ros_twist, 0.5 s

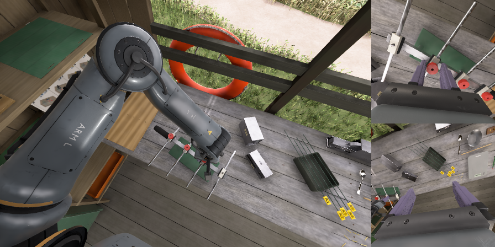R 538 -525 488, 1 1 -100, -10 -99 -1, 94. L 382 4 124, 0 0 -100, -16 99 0, 36. Base. Camera 217 25 797, 40 18 -90, 40 -91 0

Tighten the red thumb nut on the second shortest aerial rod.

right_twist: {linear: {x: 0.000, y: 0.000, z: 0.000}, angular: {x: 0.00, y: 0.00, z: 0.00}}
right_gripper: {position: 0.094}
left_twist: {linear: {x: 0.000, y: -0.001, z: 0.000}, angular: {x: 0.00, y: 0.01, z: 2.10}}
left_gripper: {position: 0.036}
cmd_vel: {linear: {x: 0.000, y: 0.000}, angular: {z: 0.000}}
